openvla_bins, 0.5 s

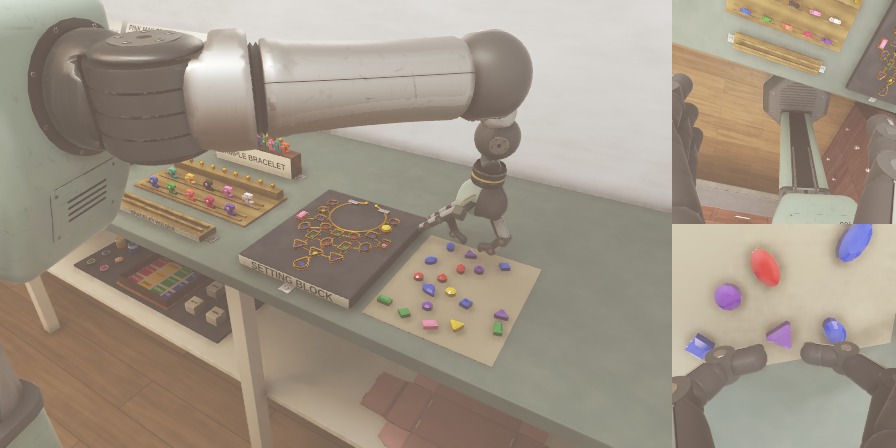R 267 44 993, -4 83 56, -78 -38 50, 23, tips 0 -21 129, 23 103 129, 0 19 131, -23 102 129. L -373 -462 936, 1 85 52, 94 17 -29, 126, tips 0 76 145, 23 -74 147, 0 -74 147, -23 -74 147. Base. Camera 589, -1 -85 -53

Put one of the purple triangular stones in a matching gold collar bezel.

130 133 129 127 130 128 46 128 128 128 128 128 128 128 128 128 128 128 128 128 128 128 128 128 128 255 128 128 128 128 128 128 128 128 128 128 128 128 128 128 128
